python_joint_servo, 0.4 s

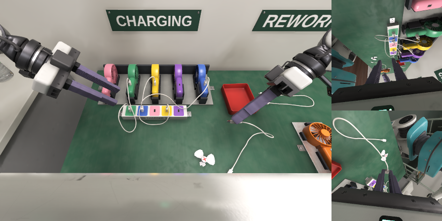R joints 64 70 -68 107 -56 85 -11, 342 -212 164, -31 61 -73, -58 49 65, 15. L joints 71 71 -72 114 -60 63 125, 400 156 197, 0 -71 -71, 100 0 0, 38. Torso joints 376. Base. Head 0 58. Camera 139 0 530, 53 0 -85, 0 -100 0
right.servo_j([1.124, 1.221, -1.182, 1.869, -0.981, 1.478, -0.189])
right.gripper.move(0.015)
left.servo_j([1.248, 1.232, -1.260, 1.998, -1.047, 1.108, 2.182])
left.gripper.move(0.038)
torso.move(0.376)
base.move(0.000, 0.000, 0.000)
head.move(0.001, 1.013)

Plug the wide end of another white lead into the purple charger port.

right.servo_j([1.290, 1.089, -1.244, 1.730, -0.969, 1.464, 0.399])
right.gripper.move(0.000)
left.servo_j([1.249, 1.232, -1.259, 1.998, -1.046, 1.110, 2.182])
torso.move(0.375)
head.move(0.003, 1.012)
